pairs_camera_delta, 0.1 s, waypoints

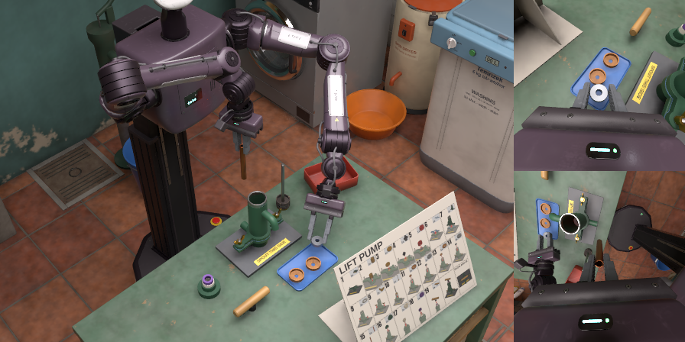R -40 -65 1794, 3 71 71, -88 -32 36, 15. L 176 194 1882, -22 98 3, -94 -22 25, 34. Base. Camera 1547, -3 -70 -71

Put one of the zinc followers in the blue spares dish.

R: position x=+1 y=-1 z=+0 rotation rx=-0.1 ry=-0.2 rz=-0.1 grip=-15 | L: position x=+2 y=+5 z=+2 rotation rx=+0.0 ry=-0.2 rz=-0.2 grip=-13 | base forward=+0 left=+0 turn_left=+0.0
